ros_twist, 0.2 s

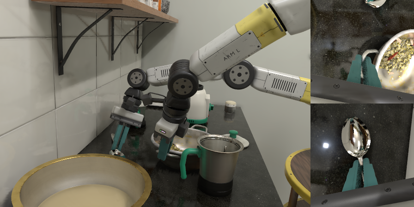R 868 -34 890, 20 36 -91, 87 35 33, 8. L 677 101 957, 18 -33 -93, -30 -92 26, 8. Camera 581 834 1307, 17 -95 -26, -98 -19 5

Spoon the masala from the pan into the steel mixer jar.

right_twist: {linear: {x: 0.002, y: 0.001, z: -0.001}, angular: {x: 0.00, y: 0.00, z: 0.00}}
right_gripper: {position: 0.019}
left_twist: {linear: {x: 0.001, y: 0.002, z: 0.000}, angular: {x: 0.00, y: 0.00, z: 0.00}}
left_gripper: {position: 0.026}
